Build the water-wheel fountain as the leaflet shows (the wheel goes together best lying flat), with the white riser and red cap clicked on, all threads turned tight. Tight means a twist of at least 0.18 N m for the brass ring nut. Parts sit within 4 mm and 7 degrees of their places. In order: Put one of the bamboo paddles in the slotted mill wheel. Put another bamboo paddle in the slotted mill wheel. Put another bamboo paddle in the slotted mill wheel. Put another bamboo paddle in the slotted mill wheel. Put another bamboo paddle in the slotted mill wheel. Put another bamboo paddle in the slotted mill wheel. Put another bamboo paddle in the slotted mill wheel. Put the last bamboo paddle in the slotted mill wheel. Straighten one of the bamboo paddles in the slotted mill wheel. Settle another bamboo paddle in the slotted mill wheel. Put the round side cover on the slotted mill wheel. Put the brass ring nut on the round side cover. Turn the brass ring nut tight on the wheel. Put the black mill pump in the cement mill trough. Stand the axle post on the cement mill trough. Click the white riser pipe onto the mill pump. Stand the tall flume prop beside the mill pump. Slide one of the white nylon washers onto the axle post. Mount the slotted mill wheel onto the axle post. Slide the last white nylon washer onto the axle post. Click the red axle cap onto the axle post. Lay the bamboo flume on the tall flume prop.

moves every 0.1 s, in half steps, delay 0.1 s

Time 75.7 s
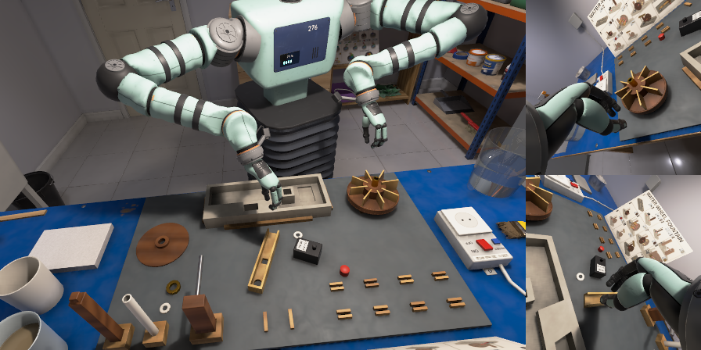C541 R495628374501600500557500418016t512525605i517554606m503553605e414558408 L570625426501600495455505589016t513475605i518446605m504447605e630557459

hold
hold
hold
hold
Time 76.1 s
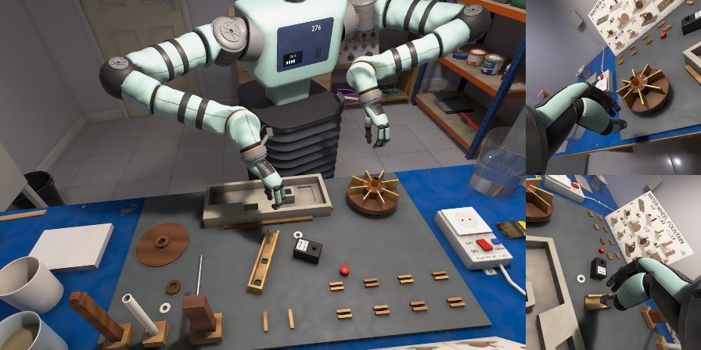C541 R496628374500600500557500418016t512525605i517554606m503553605e414558408 L572625426500600495455505589016t513475605i518446605m504447605e630557458

hold
hold
hold
L504500501494498508500
